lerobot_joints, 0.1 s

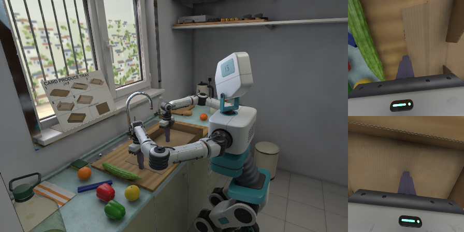R joints 101 8 -95 73 -79 90 -115, 500 0 38, 0 0 -100, -1 -100 0, 0. L joints 100 62 -93 98 95 -96 36, 461 348 35, 0 1 -100, -1 -100 -1, 0. Torso joints 213. Base. Camera -258 1123 761, 49 -79 -37, -86 -52 -3
{"right_j1.pos": 100.6, "right_j2.pos": 7.6, "right_j3.pos": -95.1, "right_j4.pos": 72.6, "right_j5.pos": -78.9, "right_j6.pos": 89.7, "right_j7.pos": -114.9, "right_grip.pos": 0, "left_j1.pos": 99.7, "left_j2.pos": 62.1, "left_j3.pos": -92.8, "left_j4.pos": 98.0, "left_j5.pos": 95.1, "left_j6.pos": -95.5, "left_j7.pos": 35.6, "left_grip.pos": 0, "t1.pos": 213.0, "forward.pos": 0.0, "left.pos": 0.0, "turn_left.pos": 0.0}

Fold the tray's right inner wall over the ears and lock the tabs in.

{"right_j1.pos": 99.5, "right_j2.pos": 7.6, "right_j3.pos": -95.9, "right_j4.pos": 72.7, "right_j5.pos": -79.6, "right_j6.pos": 88.6, "right_j7.pos": -115.0, "right_grip.pos": 0, "left_j1.pos": 100.7, "left_j2.pos": 60.8, "left_j3.pos": -91.8, "left_j4.pos": 97.6, "left_j5.pos": 96.4, "left_j6.pos": -97.1, "left_j7.pos": 36.5, "left_grip.pos": 0, "t1.pos": 211.9, "forward.pos": 0.0, "left.pos": -0.1, "turn_left.pos": 0.0}
